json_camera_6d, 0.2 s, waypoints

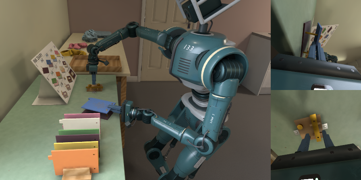R -270 -58 1293, -6 89 44, 12 45 -89, 40. L -134 95 1054, -95 -18 26, 5 -89 -45, 4. Base. Camera 604, 5 -89 -45
{"right": {"position": [-0.270, -0.058, 1.293], "rotation": [0.991, 0.001, 0.137, 0.122, 0.448, -0.885], "gripper": 0.040}, "left": {"position": [-0.134, 0.095, 1.054], "rotation": [-0.310, 0.411, -0.857, 0.052, -0.893, -0.447], "gripper": 0.004}, "base": [0.000, 0.000, 0.000]}

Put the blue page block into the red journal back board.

{"right": {"position": [-0.269, -0.058, 1.293], "rotation": [0.991, 0.001, 0.137, 0.122, 0.448, -0.885], "gripper": 0.040}, "left": {"position": [-0.132, 0.095, 1.052], "rotation": [-0.309, 0.411, -0.857, 0.054, -0.893, -0.448], "gripper": 0.000}, "base": [0.000, 0.000, 0.000]}
